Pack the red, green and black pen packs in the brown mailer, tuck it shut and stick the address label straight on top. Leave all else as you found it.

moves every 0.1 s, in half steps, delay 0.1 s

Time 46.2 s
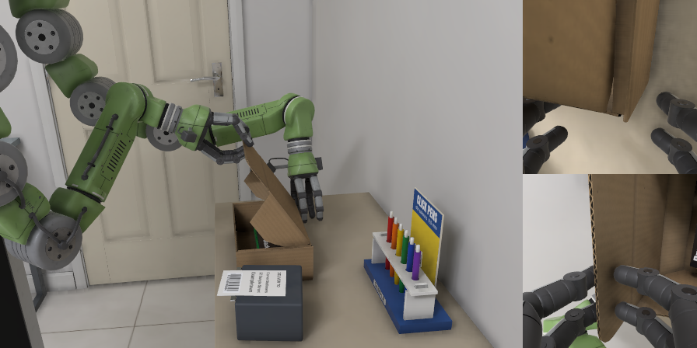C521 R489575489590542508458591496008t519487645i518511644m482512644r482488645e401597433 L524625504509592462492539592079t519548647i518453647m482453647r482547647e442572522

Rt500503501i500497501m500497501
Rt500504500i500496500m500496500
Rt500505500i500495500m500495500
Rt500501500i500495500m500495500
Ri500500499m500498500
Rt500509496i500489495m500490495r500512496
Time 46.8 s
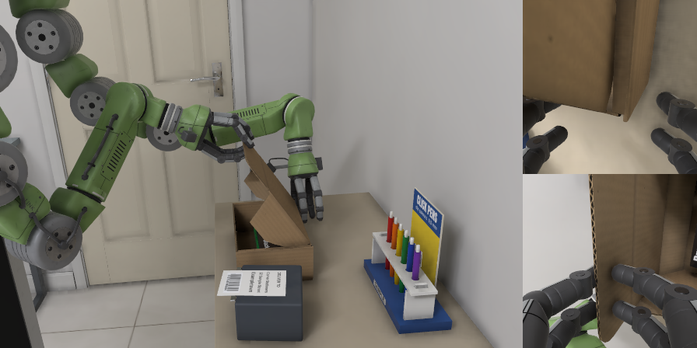C521 R489575489590542508458591496004t519490647i518510647m482509647r482483647e401597433 L524625504509592462492539592079t519548647i518453647m482453647r482547647e442572522

Rt500517491i500479488m500480489r500522490
Rt500522488i500473484m500473484r500528485
R496498499m500475485r500522488
R487504498501500494500t500519490r500521489
R479514496501500485500
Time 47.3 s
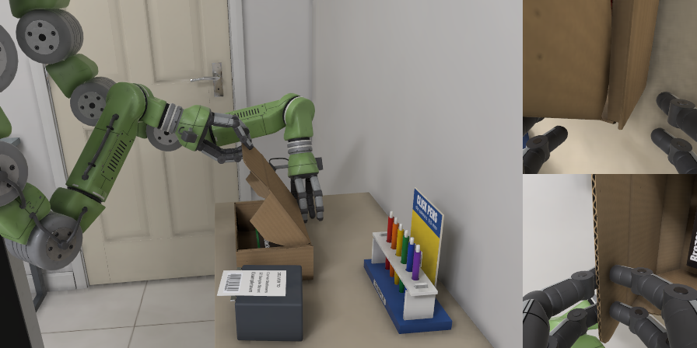C521 R489576489590543508458590496000t519493646i518507645m482506645r482491644e401597433 L524625504509592462492539592080t519548647i518452647m482453647r482547647e442572522

R477522496502500481500m500476486
R479526496502500481500
R483530495502502479500
R485532497504500477500 Li500500499
R491536498503500475500
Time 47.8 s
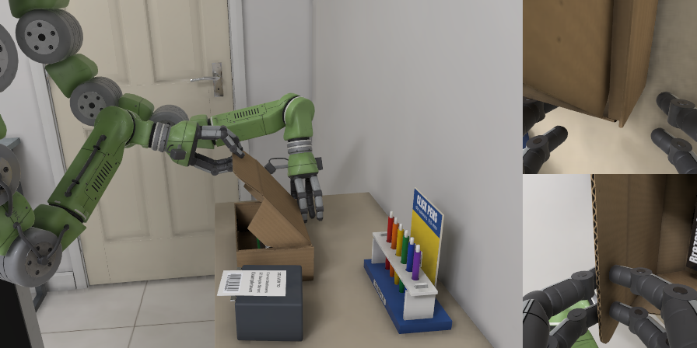C521 R484580489595530508470595497000t519492646i518506645m482506645r482491644e394600423 L524625504509592462492539592080t519548647i518452647m482453647r482547647e442572522

R498540498503500473500
R504544499503500473500i500478487m500478487
R512546500501500473500t500520489i500479488m500480488
R518546500502500477500i500478487m500479487r500522488
R520542500502500481500 Li500499500
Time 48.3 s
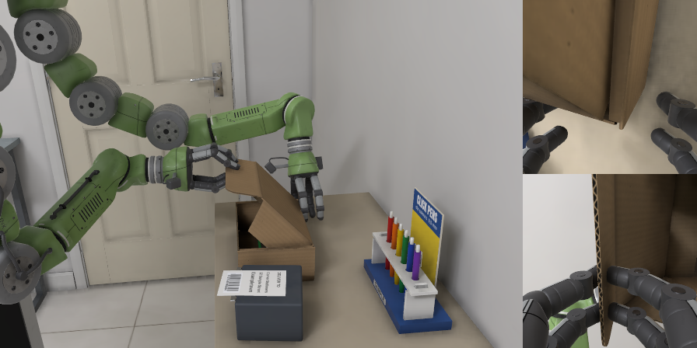C521 R482589489600503509498600499000t519491646i518504644m482504644r482490644e390601414 L524625504509592462491539592079t519548647i518453646m482453647r482547647e442572522

R520534500503500485500i500476486m500477486r500520490
R518528500502500489500t500519490i500475485m500475485r500518491
R512520500
Rt500518491i500473483m500473483r500518492
hold
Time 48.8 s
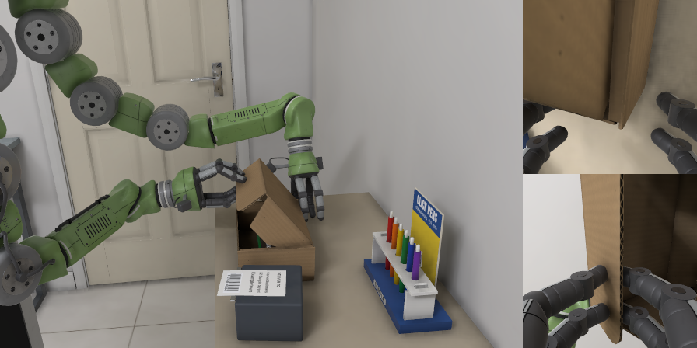C521 R486596489599488509512599501000t519492645i518506646m482507646r482492643e390601414 L524625504509592462491539592079t519548647i518453646m482453647r482547647e442572522

Li500499501
Rt500514494i500478487m500478487r500514494
Rt500505498i500492496m500492496r500505498
Rt500499500i500501500m500501500r500499500
Rt500499500i500501500m500501500r500499500
R504502499500500502500t500499500i500502500m500501500r500498501
Rt500498499i500502499m500502499r500498500
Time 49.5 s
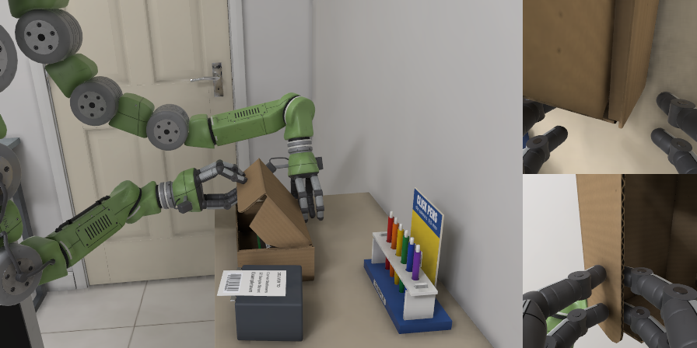C521 R486596489599489509511599501003t519490646i518508646m482509647r482491643e390601414 L524625504509592462491539592080t519548647i518452647m482453647r482547647e442572522

Rt500495500i500507500m500507500r500493501 Li500500499
Rt500487500i500514500m500514500r500483502
Rt500484501i500514501m500514501r500478503
Rt500486500r500479502
Ri500505500m500505500r500486501
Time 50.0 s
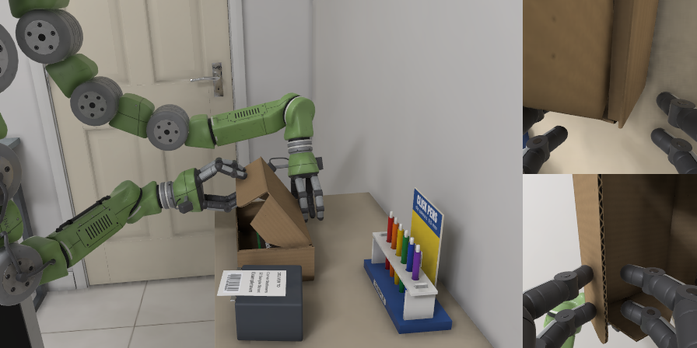C521 R486596489599489509511599501028t519476646i518520646m482520646r482476645e390601414 L524625504509592462491539592080t519548647i518452646m482453647r482547647e442572522

Rt499498500r500499501 Li500501500
Rt499502500r500507500
Rt499504500i500501500r500510500
Rt500499500i500499500m500499500r500501500
Rt500508498i500487496m500487496r500511497
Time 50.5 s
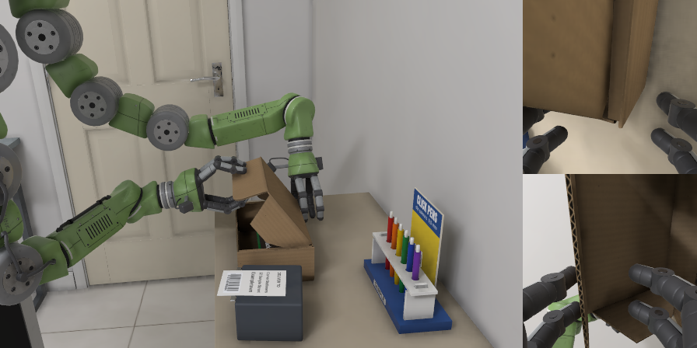C521 R487596489599489509511599501041t518468646i518524646m482525647r482468647e390601414 L524625504509592462491539592080t519548647i518452646m482453647r482547647e442572522

Rt501516496i500477492m500476492r500522494
Rt501521494i500473488m500472488r500529490
Ri500482491m500481491r500523492
Rt500508499i500491498m500491498r500512497
R500502498498500502500t500502501i500500503m500499502r500505500 Li500500501
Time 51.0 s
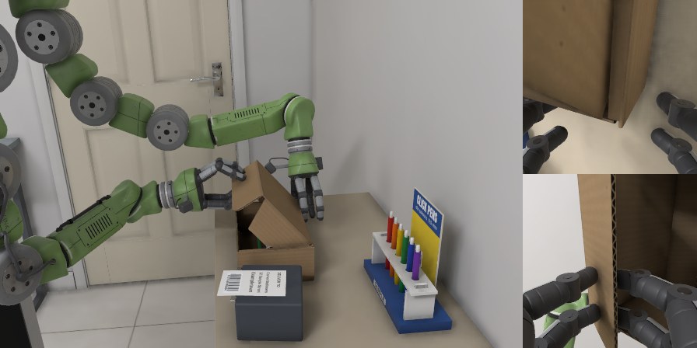C521 R486596489599489509511599501002t519484642i518502638m482502639r482485642e390601414 L524625504509592462491539592080t519548647i518452646m482453647r482547647e442572522

R489492498498502513500t500499502i500503504m500503503r500501502
R475480497498502523500t500497502i500505503m500505503r500498502
R464468495498500529500t500499502i500504503m500502502r500499502 Li500501500
R460460494498500531500m500503503
R456454496497500535500t500497502i500515504m500515504r500496502
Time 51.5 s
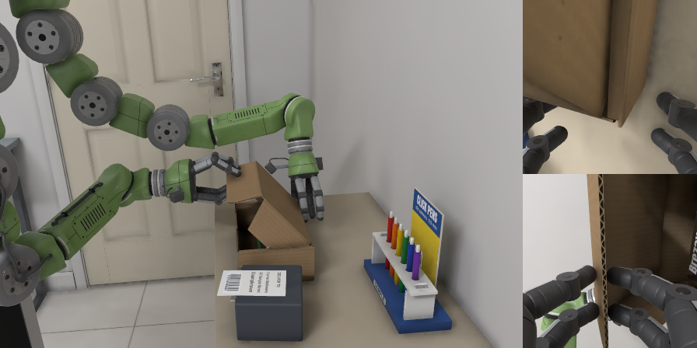C521 R483594489600501509499600500008t519482645i518505642m482505642r482483645e390601413 L524625504508592461491539592080t519548647i518452647m482453647r482547647e442572522

R459452498497500537500t500493501i500518503m500519503r500492501 Li500501500
R475454499496500540500
R492458500496502540500
R502458500497502537500
R508460500495500538500
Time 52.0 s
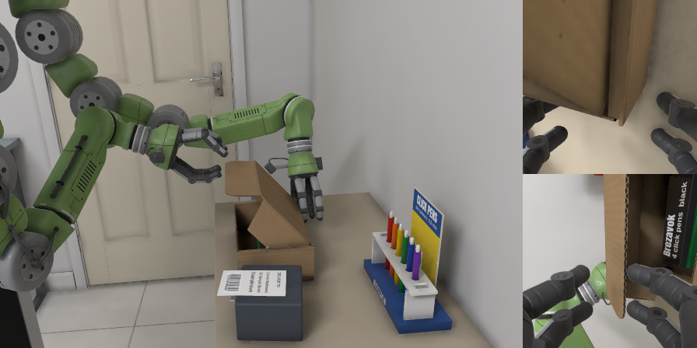C521 R474582488592538508462592497033t519475647i518524647m482524647r482475647e394599422 L524625504509592462492539592080t519548647i518452647m482453647r482547647e442572522

R518466500496500540500
R529474502496500540500
R546484505495500538500
R560492504497500537500
R556496503498500531500 Li500501499
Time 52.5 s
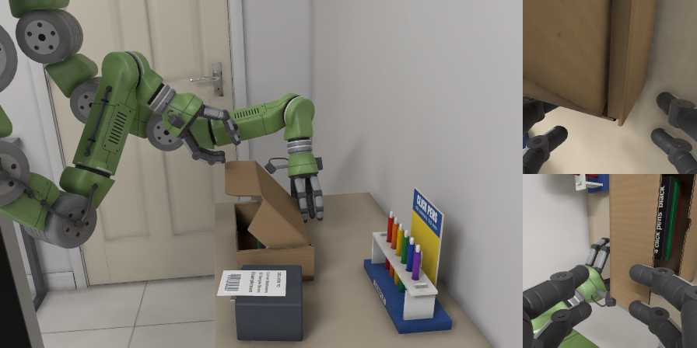C521 R481575489572569506432573493034t519475647i518525647m482525647r482475647e408590443 L524625504509592462492539592080t519548647i518452647m482453647r482547647e442572522

R541498502498500523500
R520498500500500512500
Li500499500
hold
hold
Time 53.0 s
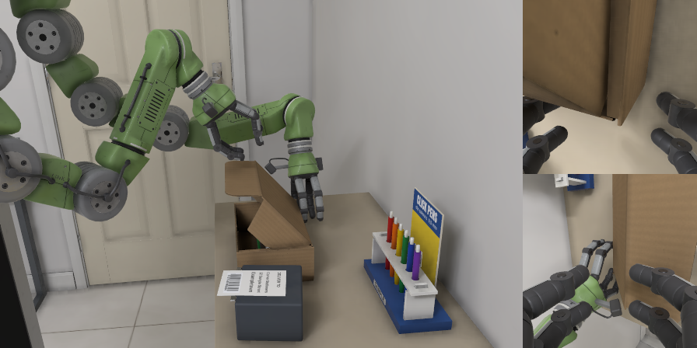C521 R490575490558581505419559493034t519475647i518525647m482525647r482475647e419582448 L524625504509592462492539592079t519548647i518453646m482453647r482547647e441572522

R493516497 Li500499501
R491534496
R485544495500502500500
R479548496
R475548497
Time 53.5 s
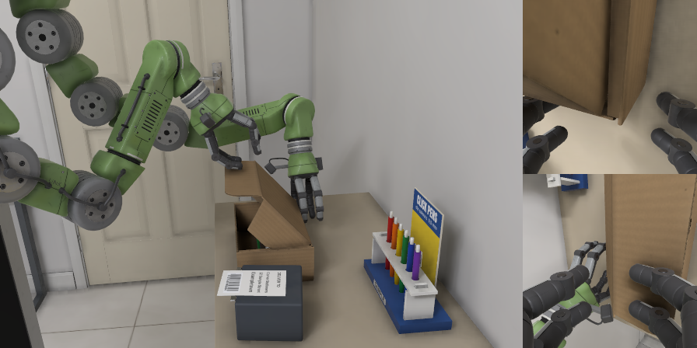C521 R489581489559581505419559493034t519475647i518525647m482525647r482475647e416586446 L524625504509592462492539592080t519548647i518452647m482453647r482547647e442572522

R477546496
R483548497
R491546498 Li500501499
R502542498i500502500
R510536500
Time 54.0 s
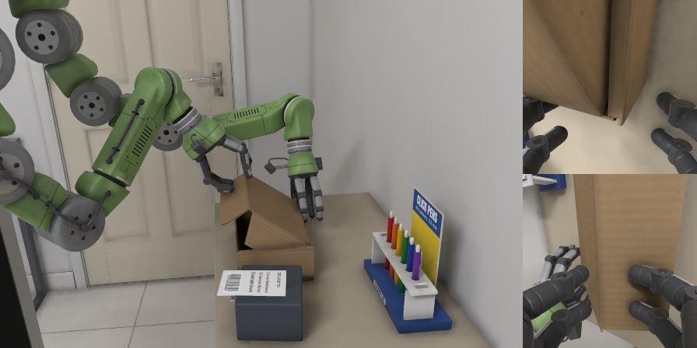C521 R484594489559581505419559494033t519475647i518524646m482525646r482475647e409593440 L524625504509592462492539592080t519548647i518452647m482453647r482547647e442572522

R520528500500500502500
R526520499498500502500
R516520499501500494500i500500501
R500528498500500482500
R487530496503500473500m500498500
